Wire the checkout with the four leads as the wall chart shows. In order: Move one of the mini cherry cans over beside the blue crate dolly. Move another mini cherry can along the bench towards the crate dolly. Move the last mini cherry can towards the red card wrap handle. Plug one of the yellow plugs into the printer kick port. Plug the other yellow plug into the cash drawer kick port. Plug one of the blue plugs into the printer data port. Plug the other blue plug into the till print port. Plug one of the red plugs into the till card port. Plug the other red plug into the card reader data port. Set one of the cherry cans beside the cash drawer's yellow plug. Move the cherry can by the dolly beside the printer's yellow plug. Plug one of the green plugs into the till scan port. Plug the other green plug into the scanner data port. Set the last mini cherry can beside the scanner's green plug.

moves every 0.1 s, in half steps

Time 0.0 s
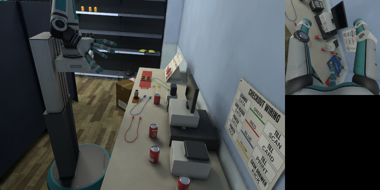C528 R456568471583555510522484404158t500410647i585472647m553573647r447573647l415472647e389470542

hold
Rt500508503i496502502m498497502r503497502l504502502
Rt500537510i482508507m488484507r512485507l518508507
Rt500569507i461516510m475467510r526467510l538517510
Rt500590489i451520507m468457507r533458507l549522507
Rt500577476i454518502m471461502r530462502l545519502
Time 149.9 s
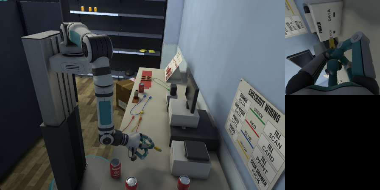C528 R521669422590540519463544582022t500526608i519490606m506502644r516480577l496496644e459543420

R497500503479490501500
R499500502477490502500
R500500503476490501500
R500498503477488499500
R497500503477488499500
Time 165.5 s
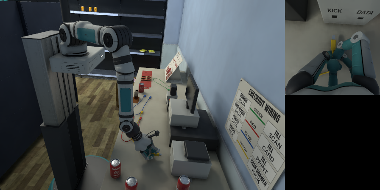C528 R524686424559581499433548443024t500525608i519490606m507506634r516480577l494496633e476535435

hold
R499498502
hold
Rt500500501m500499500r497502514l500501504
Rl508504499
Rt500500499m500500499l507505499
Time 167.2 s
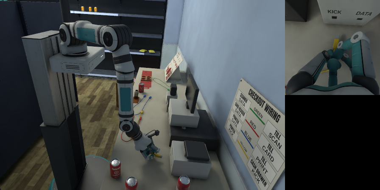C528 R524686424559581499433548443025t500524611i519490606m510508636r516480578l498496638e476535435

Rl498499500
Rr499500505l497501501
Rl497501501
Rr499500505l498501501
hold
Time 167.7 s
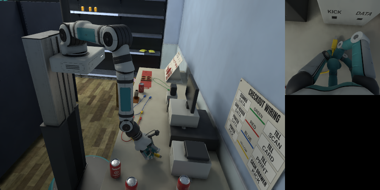C528 R524686424559581499433548443024t500524610i519490606m508507634r516480579l494496639e476535435

hold
hold
hold
Rr499500505
hold
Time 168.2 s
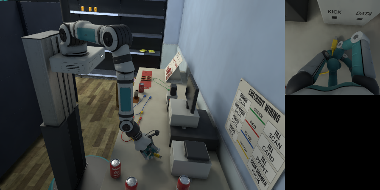C528 R524686424559581499433548443024t500523611i519490606m508506634r516479579l494496639e476535435

R499494502505502497500
R499490502514506496500
R497488500519510495500
R497486500525512495500
R496484502528512494500
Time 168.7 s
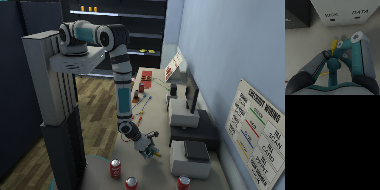C528 R524683424562578507432559457024t500524611i519490606m508506634r516479579l494496639e473534433

R496484502527512496500
R496486502525512498500
R499484502527510499500
R499484502527508499500
R499484502528508500500
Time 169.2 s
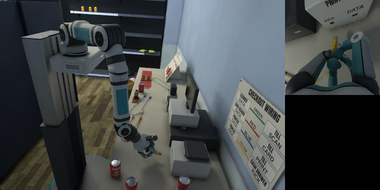C528 R524680425565574518430567477023t500523611i519490606m508506634r516479579l494496639e469534429

R497486503527508502500r499500505
R496486502526506503500
R499484502526504506500
R499484502525504508500
R499484502525506508500l502501500
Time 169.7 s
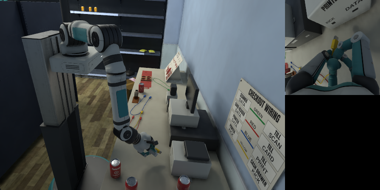C528 R524676426563570534425567500024t500523611i519490606m508506634r516479579l494496639e466534426

R497486503525510508500r499500505l502502500
R499486502525514505500
R499488502524516502500l502502500
R497490503523516501500
R499492502521516499500r499500505l502501500
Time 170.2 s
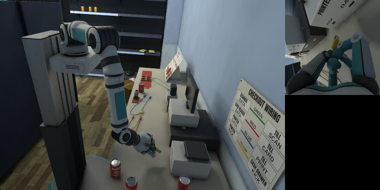C528 R524673426565564541425561525024t500523611i519490606m508507634r516479579l495498640e464535424

R499492502523518498500l502501500
R499492502523518498500l502501500
R499490502523518498500l502501500
R499492502523518498500l502501500
R497492503523516498500
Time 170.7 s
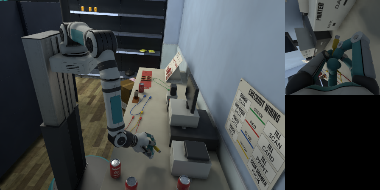C528 R524671426573554542432554550024t500523611i519490606m508507634r516479579l497499641e462539422

R497492503523516498500r499500505l501500500
R497492503523516498500l500500501
R497492503523516498500
R499492502523516498500
R499492502523516498500
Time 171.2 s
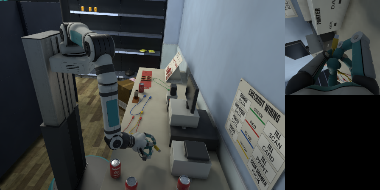C528 R525669426580544540442542570024t500523611i519490606m508506634r516479579l496499642e460542421

R497492503524514496500l501500500
R497492503524514496500
R499492502524514496500
R499490502523514498500
R497492503520510498500
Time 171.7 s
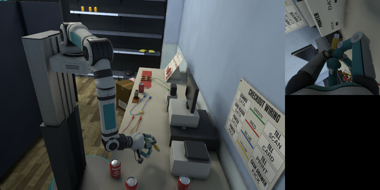C528 R525667426586533538453527584024t500523611i519490606m508506634r516479579l497499642e459546420

R497494503514508499500
R497496503508504499500
hold
hold
hold
Rl498500500
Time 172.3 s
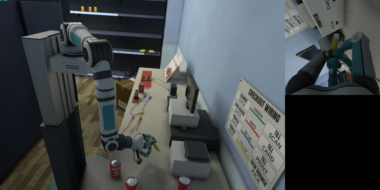C528 R525666426587531538455522586024t500523611i519490606m508506634r516479579l497499642e459548420

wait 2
Rl498499500
Rl498499500
Rl498499500
Rl498499500
Rl498499500
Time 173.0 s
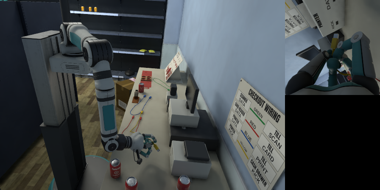C528 R525666426587531538455522586024t500523611i519490606m508506634r516479579l493497642e459547420

Rl498499500
Rl498500500
Rl498500500
Rl498500500
Rr497503512l491497501
Rl491497501
Rr497503512l490497501
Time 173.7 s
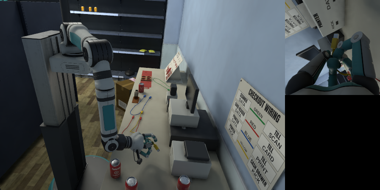C528 R525666426587531538455522586023t500523611i519490606m508506634r516479580l485495642e459547420

Rr497503512l489496502
Rr497503513l488496503
Rl487496503
Rl487496502
hold
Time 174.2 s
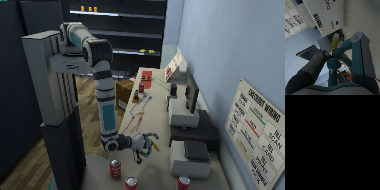C528 R525666426587531538455522586023t500523612i519490606m508506634r516480580l471491646e459547420

Rl491497501
hold
hold
hold
hold
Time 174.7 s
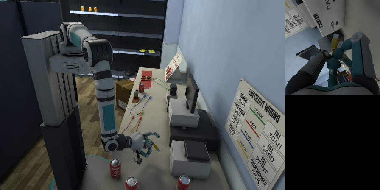C528 R525666426587531538455522586023t500523612i519490606m508506634r515480580l460487647e459547420

hold
hold
hold
hold
R499498502496496502500
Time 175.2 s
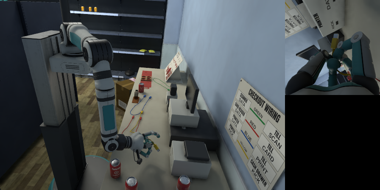C528 R525666426587531538455522586023t500523612i519490606m508506634r515480580l460487647e459547420

R499498502493492505500r497503513
R499496502492490506500
R499496502491490505500
R497498503489488507500
R499498504491488508500
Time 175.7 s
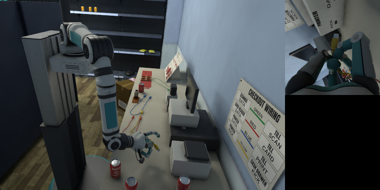C528 R525667426583537542447526581022t500523613i519490606m508506634r515480579l460487647e459544420

R500498503492490506500
R500498503491490505500
R499498502491490505500
R497496503491490505500
R499498504489488507500
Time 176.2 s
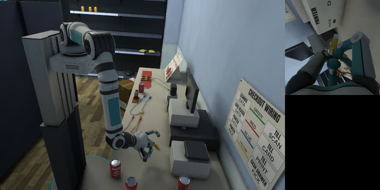C528 R525667427575546547437529572022t500523613i519490606m508506634r515480580l460487647e461540421

R500498503489488507500
R500498503491490505500
R500496503491490505500
R497498503491490505500
R497498503493492505500
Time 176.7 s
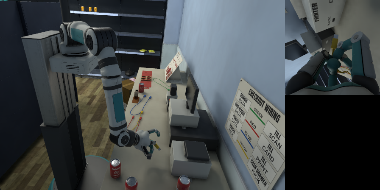C528 R525667427568555549429532563022t500523613i519490606m508506634r515480580l460487647e462536423

R499498502496496502500
hold
hold
hold
Rl511503500
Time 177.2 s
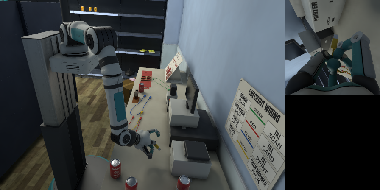C528 R525667427566556549427532561022t500523613i519490606m508506634r515481580l460487647e463536423

Rl508502502
Rl515505497
Rl517506493
Rl517506493
Rl516505491
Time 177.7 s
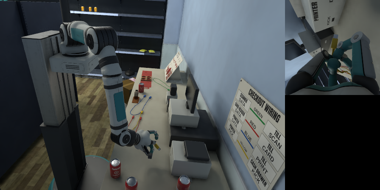C528 R525667427566556549427532561022t500522613i519490606m508506634r515481581l480494642e463536423

Rl516505490
Rl515505489
Rl514505488
Rl513504489
Rl512504489
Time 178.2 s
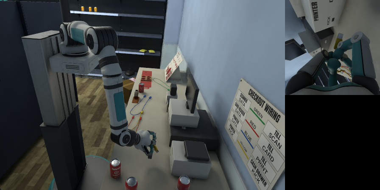C528 R525667427566556549427532561022t500522613i519490606m509507634r515481581l499499630e463536423

Rl511504490
Rl511504490
Rl511504490
R497498503l511504489
hold
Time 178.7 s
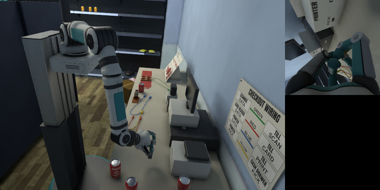C528 R525667427566556549427532561025t500523612i519490606m512508635r515481581l502500629e463536423

Rl511504488
hold
hold
Rl511504488
hold
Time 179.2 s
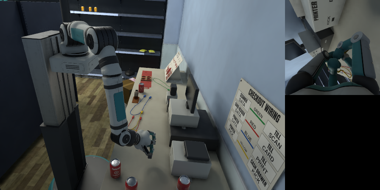C528 R525667428566556549427532561025t500523611i519490606m512508636r515481581l502500629e463536423

hold
hold
R499500504494498498500
R499506504488494495500
R499508504487492494500
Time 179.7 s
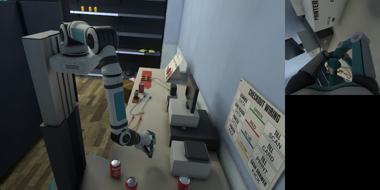C528 R525668428566557549427535559025t500523612i519490606m512508636r515481581l503500629e463536423

R500508503485492493500l511504487
R499508502485492493500
R497508503487490494500
R499508504485490496500
R500508503484492494500
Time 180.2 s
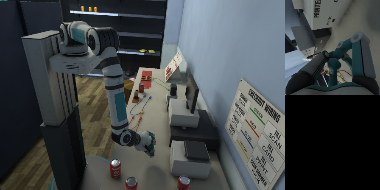C528 R525671428565560546425547546025t500523611i519490606m512508636r515481582l503500629e464537424

R500508503485492493500
R497510503487492494500
R499510502485490496500
R499508502485490496500
R499508504485490493500
